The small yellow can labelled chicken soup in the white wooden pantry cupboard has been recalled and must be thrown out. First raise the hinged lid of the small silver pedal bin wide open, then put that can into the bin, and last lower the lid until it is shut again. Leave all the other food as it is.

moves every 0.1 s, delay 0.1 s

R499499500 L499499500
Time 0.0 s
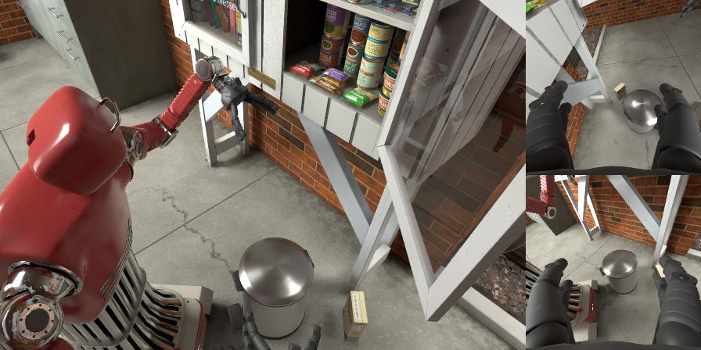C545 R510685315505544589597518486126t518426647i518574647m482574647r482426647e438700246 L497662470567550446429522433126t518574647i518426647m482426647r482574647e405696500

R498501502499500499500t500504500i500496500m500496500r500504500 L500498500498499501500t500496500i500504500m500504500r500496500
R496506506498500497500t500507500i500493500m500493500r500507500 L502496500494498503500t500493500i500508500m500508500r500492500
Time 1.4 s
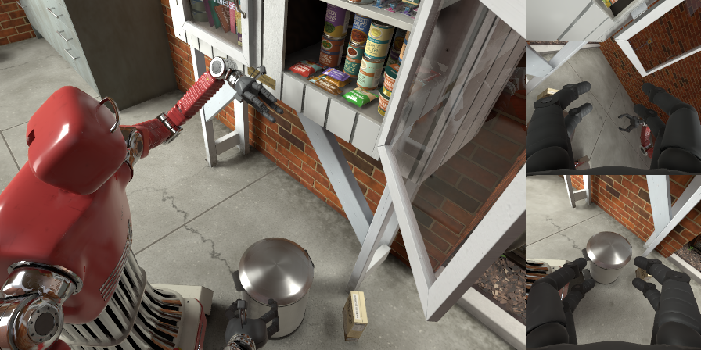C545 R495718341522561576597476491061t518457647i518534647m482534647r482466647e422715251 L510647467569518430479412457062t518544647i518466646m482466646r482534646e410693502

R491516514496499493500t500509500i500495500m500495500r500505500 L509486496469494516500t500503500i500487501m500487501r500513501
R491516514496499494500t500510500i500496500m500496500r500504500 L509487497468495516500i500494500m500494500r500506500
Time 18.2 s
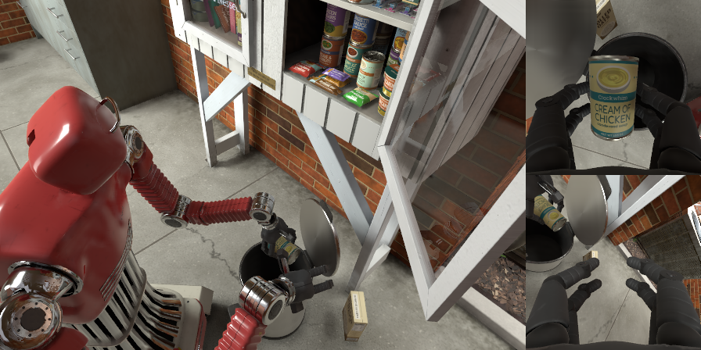C545 R534702353559562552577437488038t518473646i518527646m482527646r482473646e453706268 L518765416528596499430520431058t519536646i518462646m482462646r482537646e426734435

L495551492501506511500
L497552495501503509500
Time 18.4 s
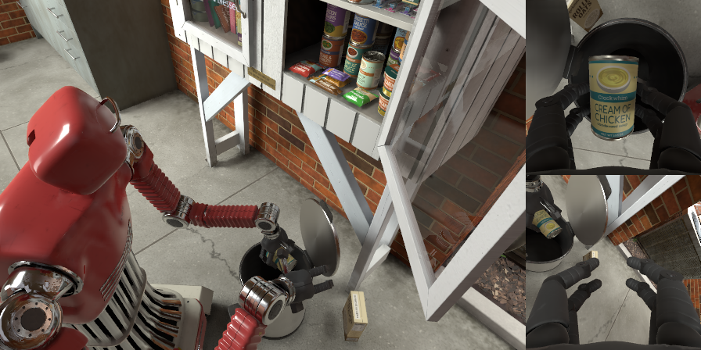C545 R534702353559562552577437488038t518473646i518527646m482527646r482473646e453706268 L516780413516599499423511437058t519536646i518462646m482462646r482537646e428733434

L499550498501501506500
L500548499500500505500
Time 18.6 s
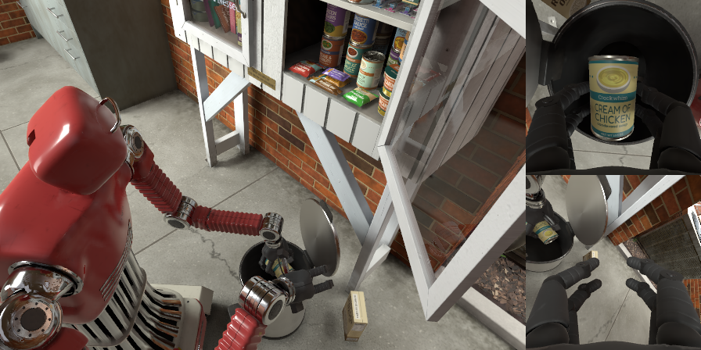C545 R534702353559562552577437488038t518473646i518527646m482527646r482473646e453706268 L516791412509600499422507438058t519536646i518462646m482462646r482537646e431733432

L500543500500500504500
L500530501500500503500
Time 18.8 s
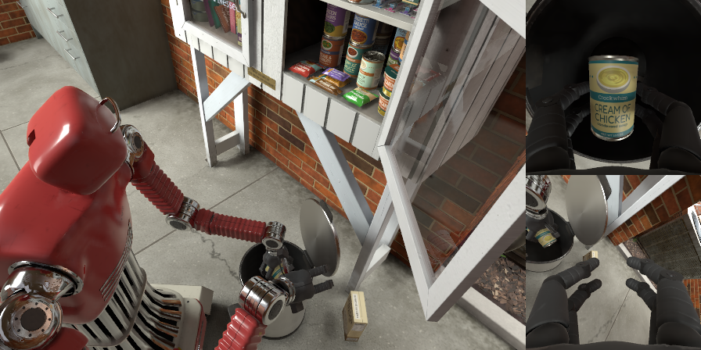C545 R534702353559562552577437488038t518473646i518527646m482527646r482473646e454706268 L515799412506600499422505438058t519536646i518462646m482462646r482537646e432732431

L499518500
L500506500
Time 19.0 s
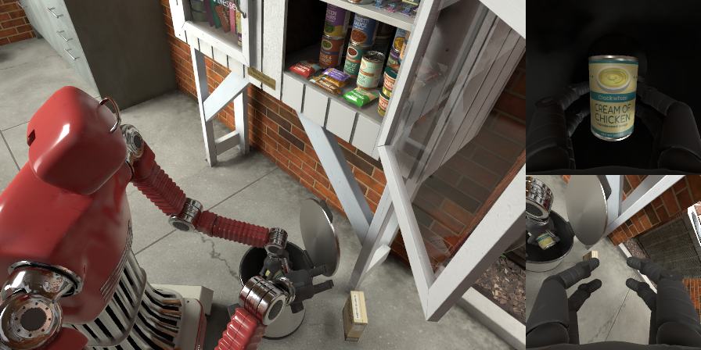C545 R534702353559562552577437488038t518473646i518527646m482527646r482473646e454706268 L515808413503600500421502438058t519536646i518462646m482462646r482537646e435731430

hold
hold
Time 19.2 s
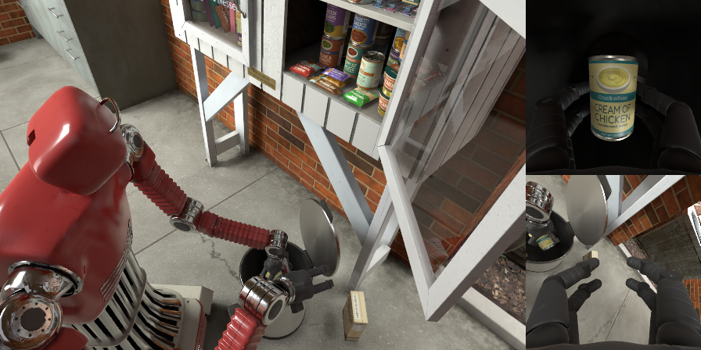C545 R534702353559562552577437488038t518473646i518527646m482527646r482473646e453706268 L515809412503600500421502438058t519536646i518462646m482462646r482537646e435731430

hold
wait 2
L501497501
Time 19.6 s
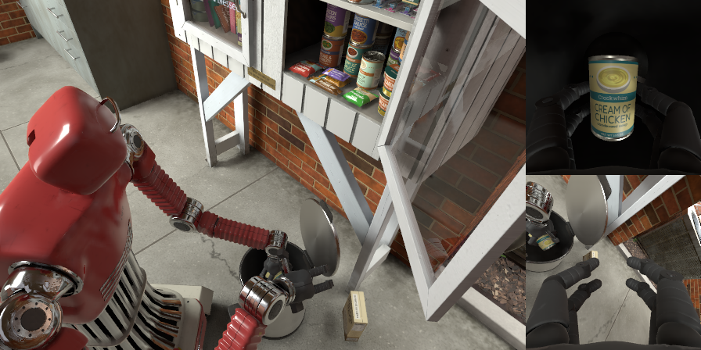C545 R534702353559562552577437488038t518473646i518527646m482527646r482473646e453706268 L515809412504600500421503438058t519536646i518462646m482462646r482537646e435731430

hold
hold
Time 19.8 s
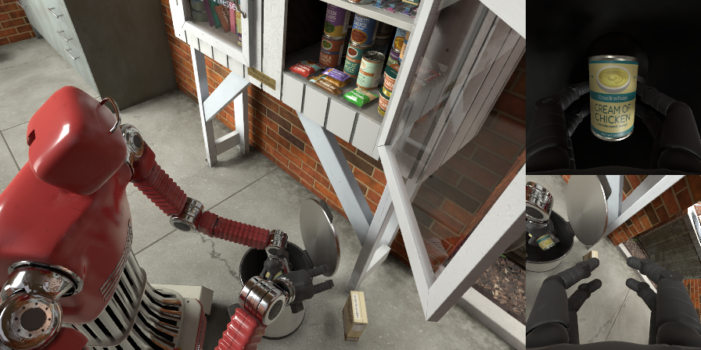C545 R534702353559562552577437488038t518473646i518527646m482527646r482473646e453706268 L516809413504600500421503438058t519536646i518462646m482462646r482537646e435731430

hold
R499499500 L499499500
R500504500e501506500 L498504500e500505499
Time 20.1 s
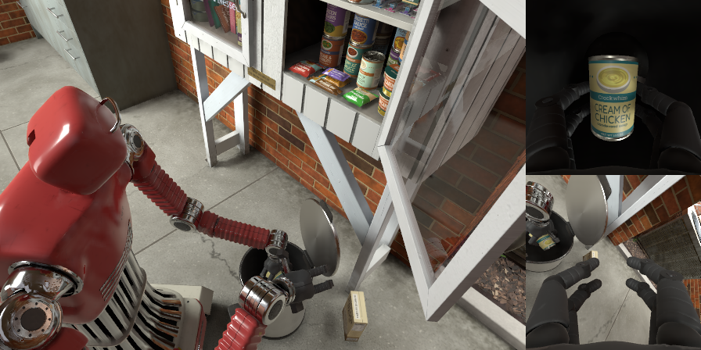C545 R534702353559562552577437488038t518473646i518527646m482527646r482473646e453706268 L516809413504600500421503438058t519536646i518462646m482462646r482537646e435731430

R500513500500500501500e501518504 L497512500500500501500e499515496
R500522500e501530507 L497521500e498524493
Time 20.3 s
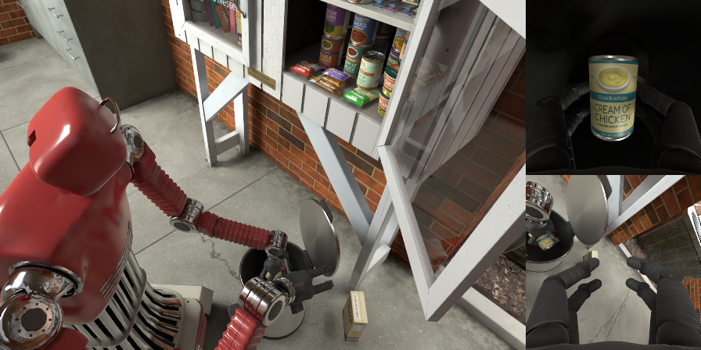C545 R534704353559562552577437488038t518473646i518527646m482527646r482473646e453709269 L515812413503600500421502438058t519536646i518462646m482462646r482537646e435734429

R499527500e500536507 L498526500e499527493
R499525500500500500500e500534506 L499524500e499526494
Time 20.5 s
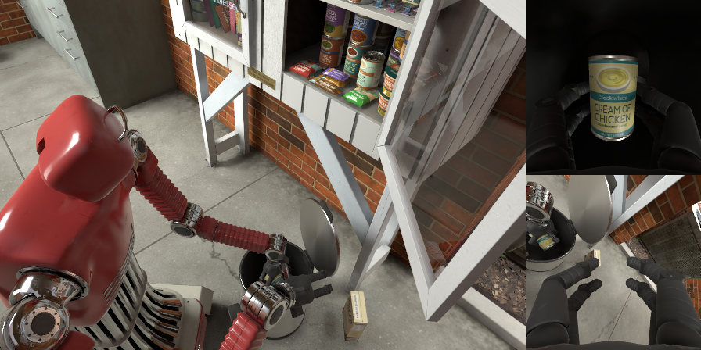C545 R535711353558562552577438488038t518473646i518527646m482527646r482473646e453716270 L514819413502600500421501438058t519536646i518462646m482462646r482537646e434739427

R499522500e501530505 L500520499e499524495
R499521500e502529505 L500519499e500524495
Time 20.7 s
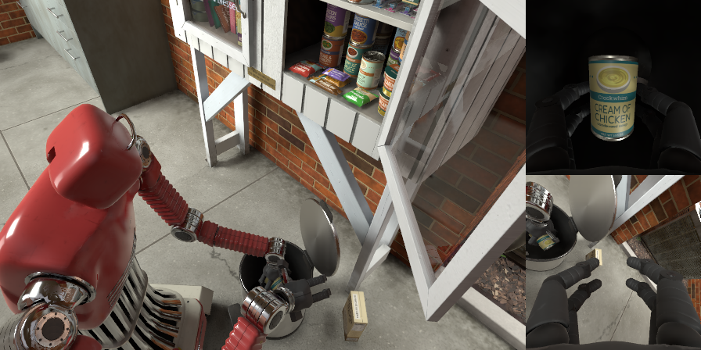C545 R534716353558563552578438488038t518473646i518527646m482527646r482473646e453723272 L514824413502600499421502438058t519536646i518462646m482462646r482537646e434745426

R499517500e503527505 L501516500e500524496
R499515500e504527505 L502514500e499524496
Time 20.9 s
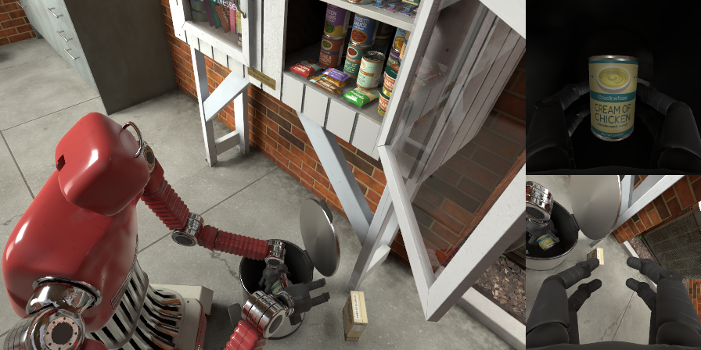C545 R534721353558562552577438488038t518473646i518527646m482527646r482473646e454729272 L514828413502600500421502438058t519536646i518462646m482462646r482537646e434750426

R499513500e505527506 L502512500e499524495
R499506500500500499500e507523507 L503506500500500499500e498522494
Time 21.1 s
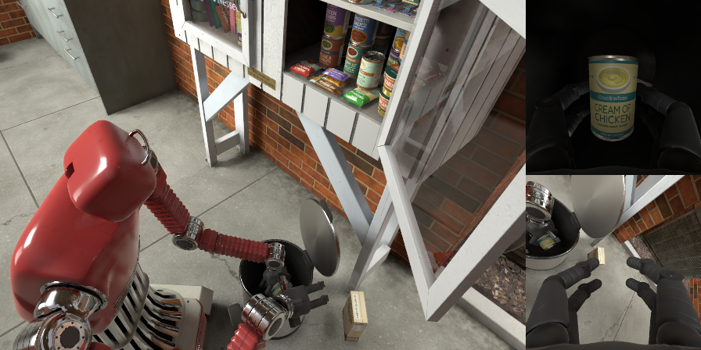C545 R534724353558562552578438488038t518473646i518527646m482527646r482473646e455735274 L515831413503600499421502438058t519536646i518462646m482462646r482537646e434755425

R499498500e505512505 L503499500e499511495
hold
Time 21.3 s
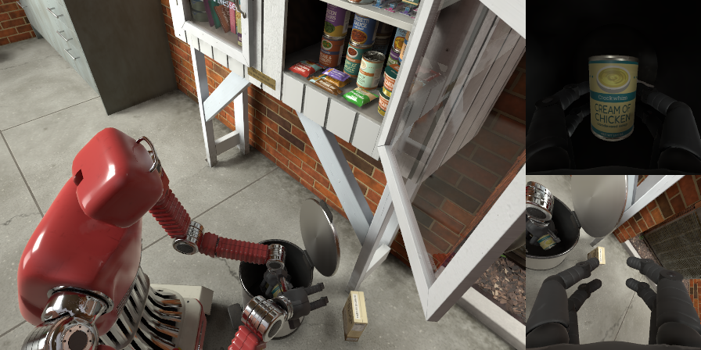C545 R534725353559562552577438488038t518473646i518527646m482527646r482473646e456737274 L515832413503600499421502438058t519536646i518462646m482462646r482537646e433757424

R500497500500500499500
R500501500
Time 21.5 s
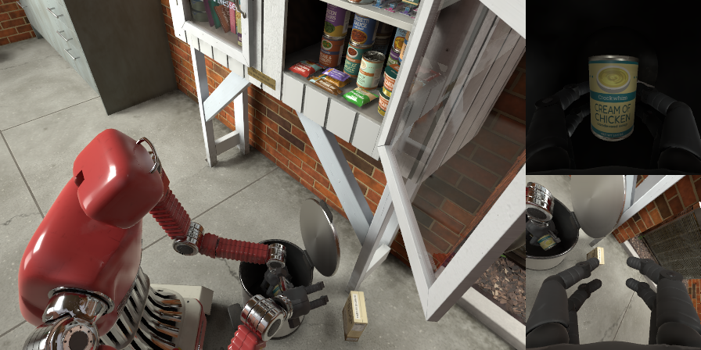C545 R534723353559562552577437488038t518473646i518527646m482527646r482473646e456737275 L516831413503600499422502438058t519536646i518462646m482462646r482537646e434758423

hold
L499500500
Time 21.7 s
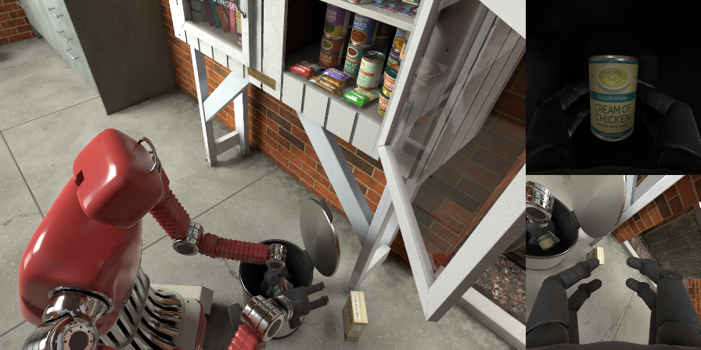C545 R535724353559562552577437488038t518473646i518527646m482527646r482473646e456737275 L516832413503600500422502438058t519536646i518462646m482462646r482537646e433758423

L499505500
L500512500
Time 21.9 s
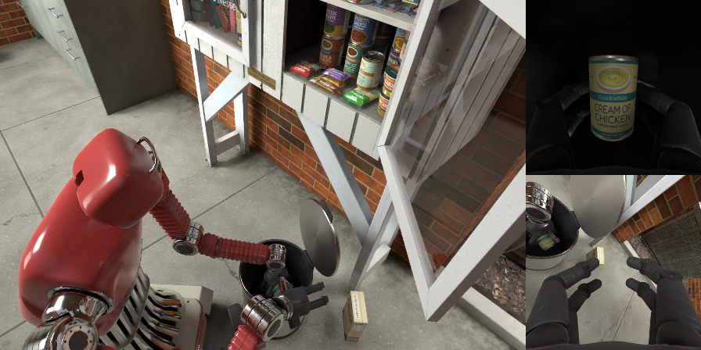C545 R534724353559562552577437488038t518473646i518527646m482527646r482473646e456737275 L516832413503600500422502438058t519536646i518462646m482462646r482537646e433758423

L501521500
L502530500
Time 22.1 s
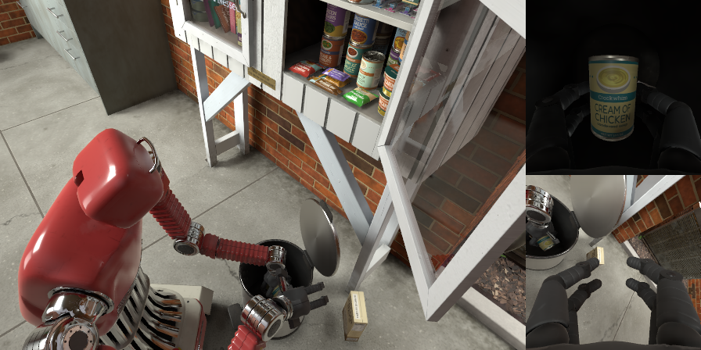C545 R534724353559562552577437488038t518473646i518527646m482527646r482473646e456737275 L516838413503600500421502438058t519536646i518462646m482462646r482537646e435757423

L502535499
L501535499
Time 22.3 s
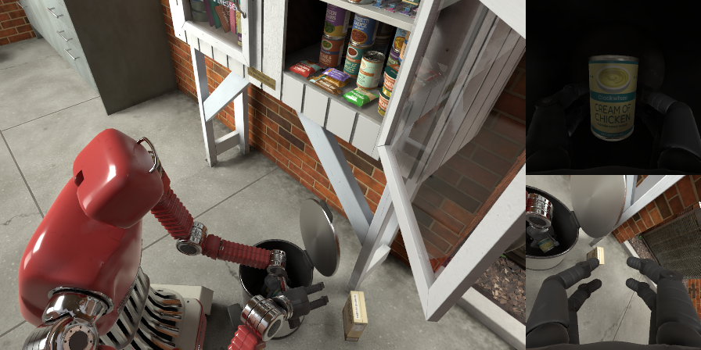C545 R534724353559562552577437488038t518473646i518527646m482527646r482473646e456737275 L516843413503600500421502438058t519536646i518462646m482462646r482537646e437757423

L501533500
L501527501500499499500
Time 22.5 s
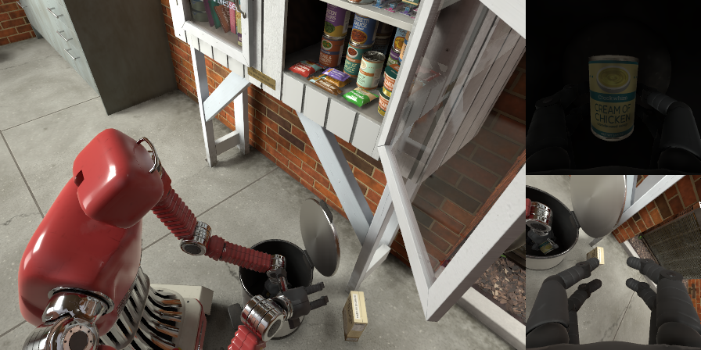C545 R534724353559562552577437488038t518473646i518527646m482527646r482473646e456737275 L516851412503600500421502438058t519536646i518462646m482462646r482537646e441755422

L501520500
L500516500
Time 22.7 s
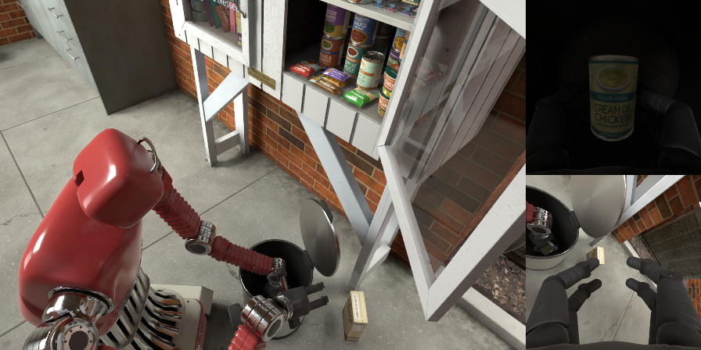C545 R534724353559562552577437488038t518473646i518527646m482527646r482473646e456737275 L517858412503600500422502437058t519536646i518462646m482462646r482537646e447753421

L500513500
L499508500
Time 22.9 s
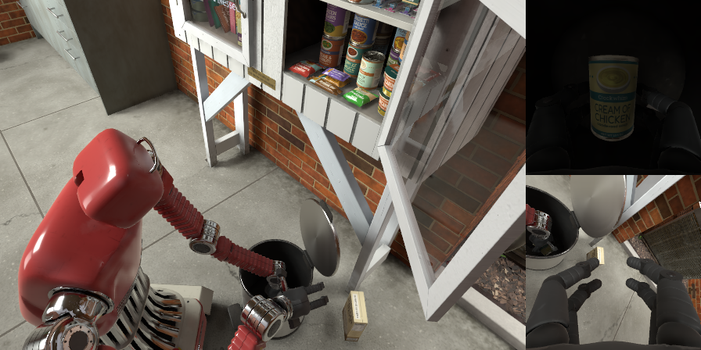C545 R534724353559562552577437488038t518473646i518527646m482527646r482473646e456737275 L517861412503600500422502437058t519536646i518462646m482462646r482537646e449752421

L500502500
hold
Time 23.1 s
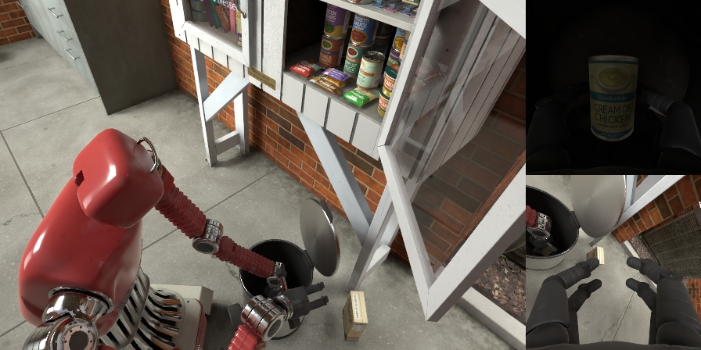C545 R534724353559562552577437488038t518473646i518527646m482527646r482473646e456737275 L517863412503600500422502437058t519536646i518462646m482462646r482537646e452750420

hold
hold
L500498500t500480495i500531492m500531492r500470492
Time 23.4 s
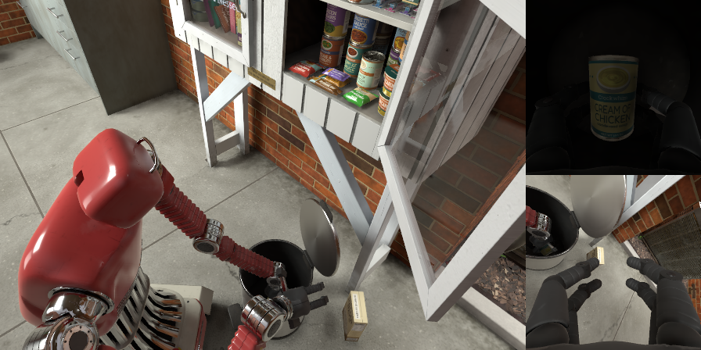C545 R534724353559562552577437488038t518473646i518527646m482527646r482473646e456737275 L517863412504600500422503437058t519536646i518462646m482462646r482537646e453750420

Lt500497500i500506500m500506500r500495500
Lt500501500i500500501m500500501r500500501
Li500499500m500499500r500501500
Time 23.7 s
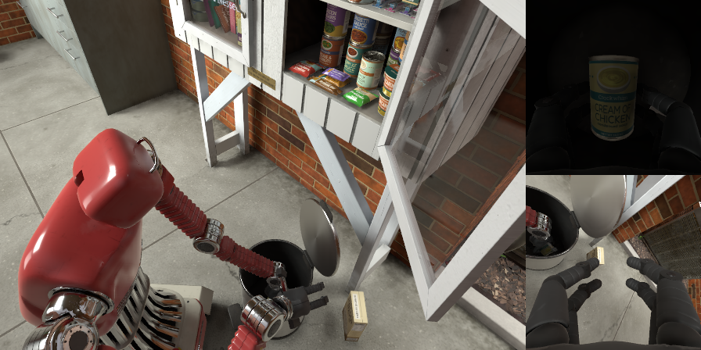C545 R534724353559562552577437488038t518473646i518527646m482527646r482473646e456737275 L517863412504600500422503437061t519538646i518461647m482460647r482539647e453750420

Lt500500499
Li500500499m500500499r500500499
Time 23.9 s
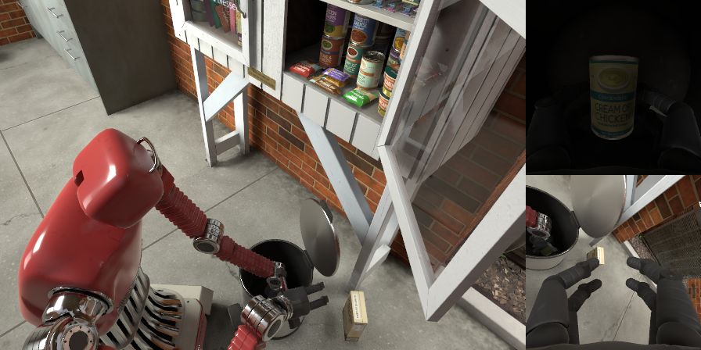C545 R534724353559562552577437488038t518473646i518527646m482527646r482473646e456737275 L517863412504600500422503437063t519539646i518460647m482459647r482540647e453750420

Lt500503500i500497500m500497500r500503500
Lt500508501i500493500m500493500r500507500
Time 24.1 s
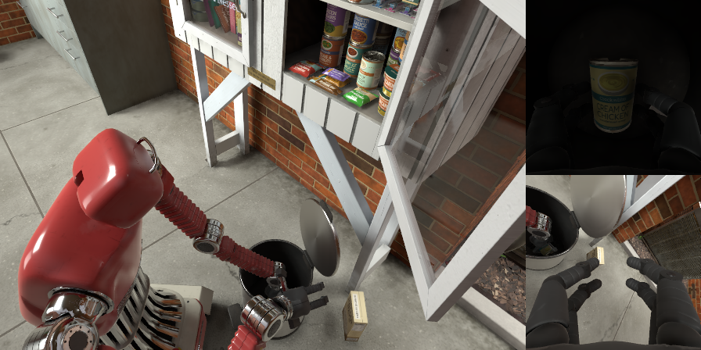C545 R534724353559562552577437488038t518473646i518527646m482527646r482473646e456737275 L517863412504600500422503437063t519539646i518460646m482459647r482540646e453750420

Lt500510501i500491500m500492500r500509500
Lt500507500i500494500
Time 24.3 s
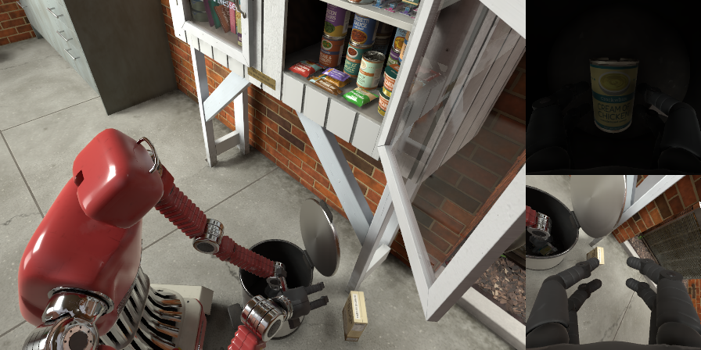C545 R534724353559562552577437488038t518473646i518527646m482527646r482473646e456737275 L517863412504600500422503437075t519545647i518455647m482454647r482545647e453750420

Lt500503500
Lm500499500
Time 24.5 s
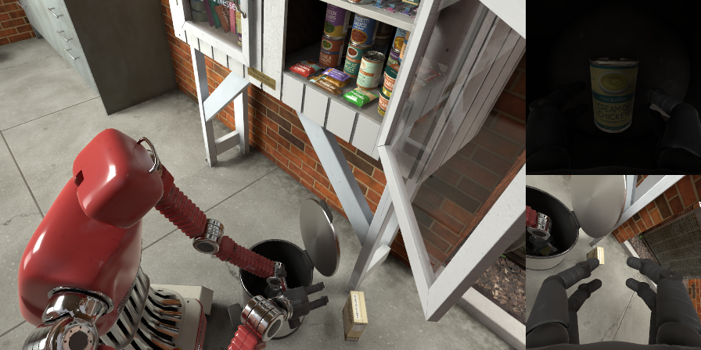C545 R534724353559562552577437488038t518473646i518527646m482527646r482473646e456737275 L517863412504600500422503437080t519548647i518452647m482452647r482548646e453750420

R499498503
R500497509
R502496518 L500496500
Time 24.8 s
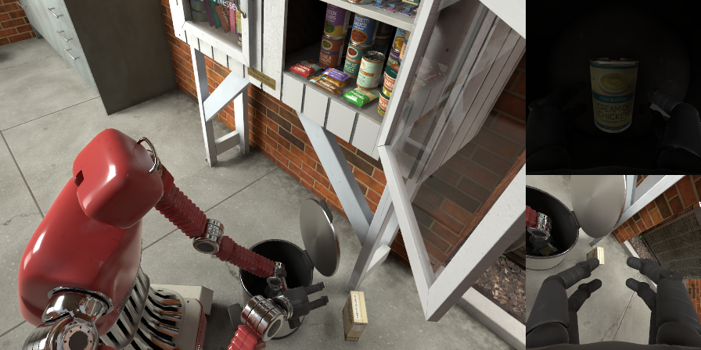C545 R534724354559562552577437488038t518473646i518527646m482527646r482473646e457737276 L517863412504600500422503437081t519548647i518452647m482452647r482548646e453750420

R505494529 L500490500
R505492534 L499481500
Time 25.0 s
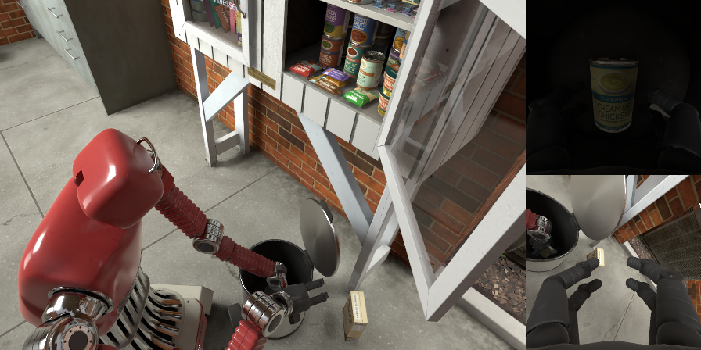C545 R535723359559562552577437488038t518473646i518527646m482527646r482473646e459737281 L517862412504600500422503437081t519548647i518452647m482452647r482548646e451751420

R504493529 L498470500
R503494523 L498459500
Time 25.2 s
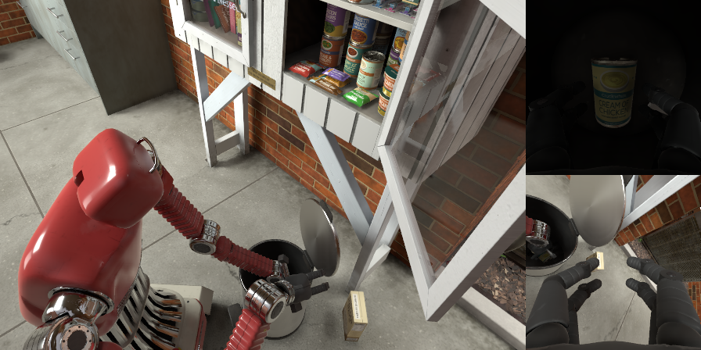C545 R537722366559562552577437488038t518473646i518527646m482527646r482473646e462736286 L517858412504600499422503437081t519548647i518452647m482452647r482548646e444754421

R503495522 L497451501
R503495525 L496444501
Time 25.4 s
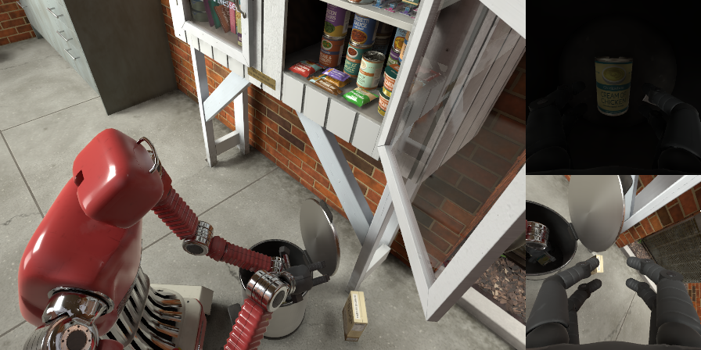C545 R537721370559562552577437488038t518473646i518527646m482527646r482473646e464735290 L516848412504600500422503437081t519548647i518452647m482452647r482548646e438756422

R503495524 L495443500
R503495523 L496441500500500498500
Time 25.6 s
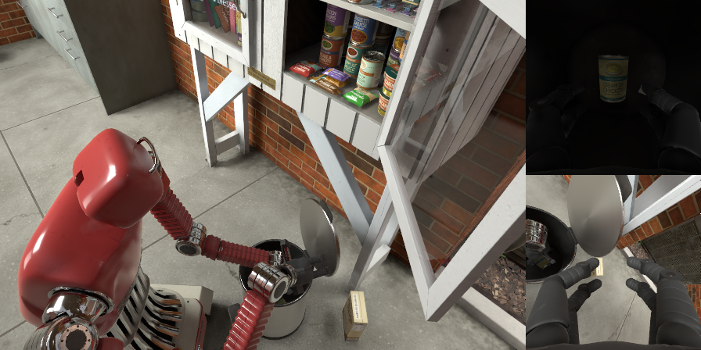C545 R538721374559562552577437488038t518473646i518527646m482527646r482473646e465735292 L516840413504600500422503437081t519548647i518452647m482452647r482548646e435757422

R504494523 L497442500500500496500
R503494525 L497441500500500493500
